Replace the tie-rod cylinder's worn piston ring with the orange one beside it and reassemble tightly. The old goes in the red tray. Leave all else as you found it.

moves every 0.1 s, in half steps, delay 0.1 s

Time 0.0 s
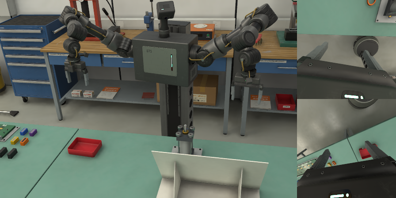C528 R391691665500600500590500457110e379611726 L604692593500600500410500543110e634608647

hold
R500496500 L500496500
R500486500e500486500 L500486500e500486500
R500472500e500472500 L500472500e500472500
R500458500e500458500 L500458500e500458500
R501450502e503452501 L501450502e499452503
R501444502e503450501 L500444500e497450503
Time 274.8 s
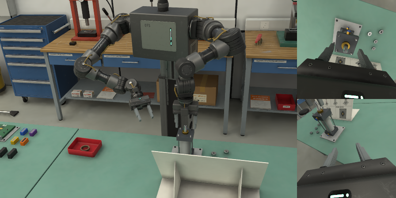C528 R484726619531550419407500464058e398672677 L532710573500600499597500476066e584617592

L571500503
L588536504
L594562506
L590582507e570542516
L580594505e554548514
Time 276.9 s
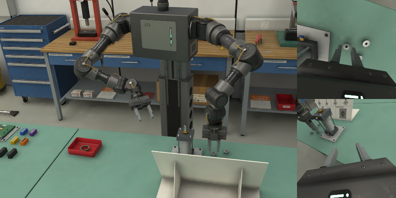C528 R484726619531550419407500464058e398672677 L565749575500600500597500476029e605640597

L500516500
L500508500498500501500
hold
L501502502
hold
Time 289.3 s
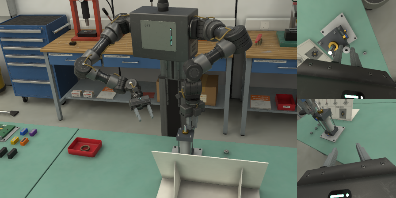C528 R484726619531550419407500464058e398672677 L539717578499600500588500548023e590616593

L499498498499622498500
L499498498500624500500e500500500
L499498498500624500500
L499498498500622500500
L499498498498622501500e500502500
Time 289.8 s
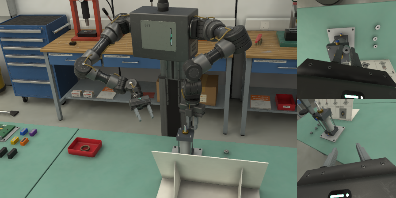C528 R484726619531550419407500464058e398672677 L539717578500600501580500441023e590616593

L499498498498624501500
L499498498500624500500
L499498498500624500500e500500500
L499498498500622500500
L500498500500624500500
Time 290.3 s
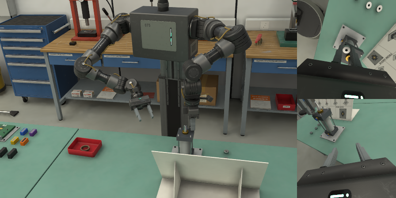C528 R484726619531550419407500464058e398672677 L539717578500600500491500400023e589616593

L500498500500624500500e504502500
L500498500500600500500
L498498501500554500500
L498498501500518500500
hold
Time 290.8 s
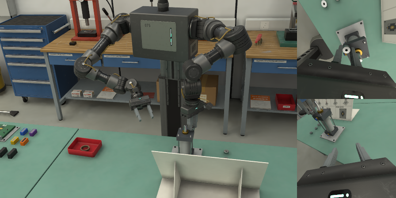C528 R484726619531550419407500464058e398672677 L539717578500600500425500433023e590616593

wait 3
L500498500500500500510
L500498500500500500505
hold
hold
L500500500500474500500
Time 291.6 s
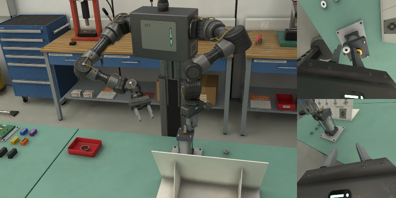C528 R484726619531550419407500464058e398672677 L539717578500600500425500434028e589616593

L500500500500430500500
L501500502500394500500
L501500502500380500500
L500500500500378500500
L500500500500376500500
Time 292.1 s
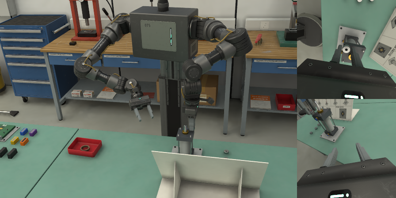C528 R484726619531550419407500464058e398672677 L539717578500600500483500401028e591619593

L500500500500376500500e506512499
L500500500500378500500
L500500500500376500500
L501500502500376500500
L501500502500376500500e503510501
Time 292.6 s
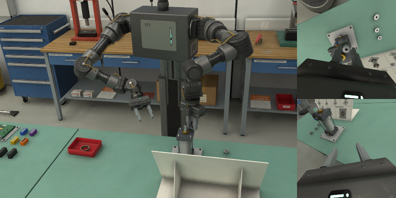C528 R484726619531550419407500464058e398672677 L539717578500600500576500435028e592623593

L501500502499376498500e496494500
L498498501499376498500
L498498501500378500500e500498500
L500500500500378500500
L500500500500378500500e500494500
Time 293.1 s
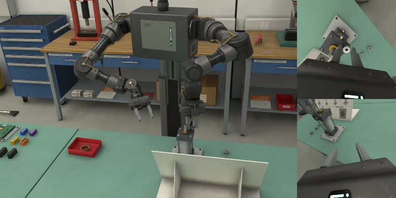C528 R484726619531550419407500464058e398672677 L539717578500600500595500532028e593624593

L500500500500376500500
L500498500500376500500e498500501
L500500500500376500500e500494500
L500500500500378500500
L501500502500378500500e500500500
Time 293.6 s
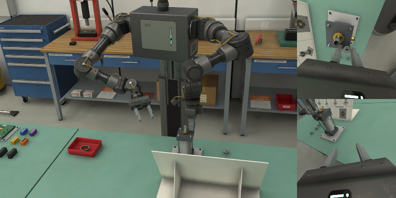C528 R484726619531550419407500464058e398672677 L539717578500600500521500598028e593624593

L501500502500376500500e500500500
L500498500500378500500e498492501
L500500500500376500500
L500500500500402500500
L500498500500444500500
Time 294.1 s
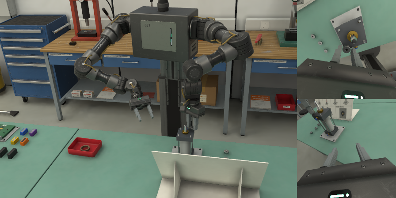C528 R484726619531550419407500464058e398672677 L539717578500600500427500569028e593623593

L500500500
hold
L498500501500500500471
hold
hold
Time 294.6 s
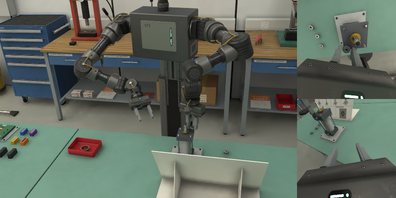C528 R484726619531550419407500464058e398672677 L539717578500600500418500557028e593624593

hold
hold
hold
L500500500500526500500
L500500500500570500500e496486500
L500500500500606500500
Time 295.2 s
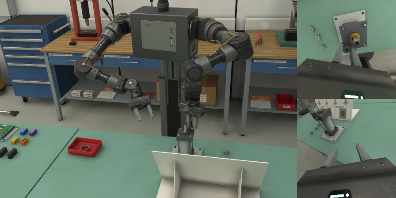C528 R484726619531550419407500464058e398672677 L539717578500600500420500561023e593624593

L500500500500620500500
L500500500500622500500
L500500500500624500500e494480501
L500500500500624500500
L500500500500624500500
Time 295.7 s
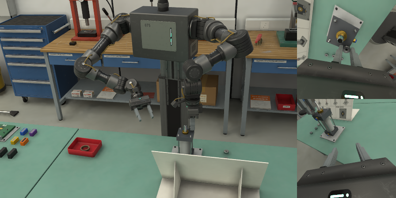C528 R484726619531550419407500464058e398672677 L539717578500600500514500599023e592621593

L500500500500622500500
L502500499500624500500e489480500
L502500499500624500500
L500500500500624500500
L499500498500622500500e500500500
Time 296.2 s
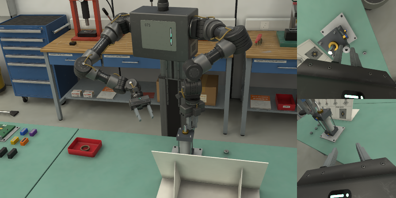C528 R484726619531550419407500464058e398672677 L539717578500600501592500539023e590616593

L499500498500624500500
L499500498498624501500
L499500498498624501500e500502500
L499500498498622501500
L499500498500622500500
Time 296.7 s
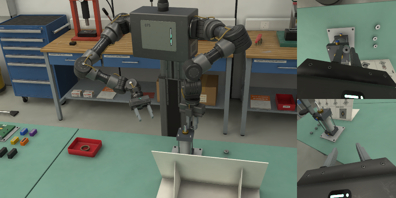C528 R484726619531550419407500464058e398672677 L539717578500600500581500441023e589616593

L499500498500624500500e502504499
L499500498500624500500
L499500498500624500500
L500500500500624500500e500502500
L500500500500622500500
